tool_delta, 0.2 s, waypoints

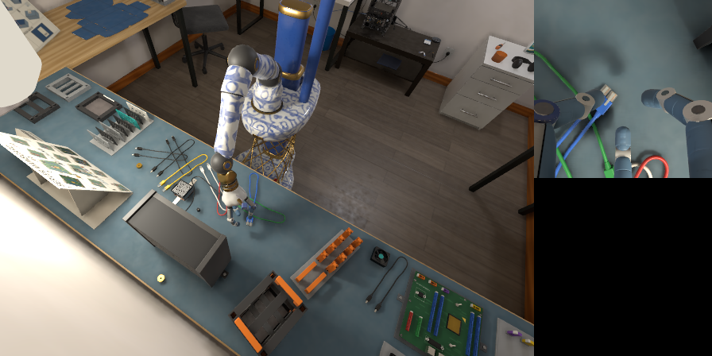R -38 896 368, 26 88 -40, -96 24 -11, 45, tips 0 -31 147, 26 15 147, -27 16 147. Base. Camera 953, 6 85 52, 100 -7 0

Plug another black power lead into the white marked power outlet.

R510494480500500500499i500500500m500500500
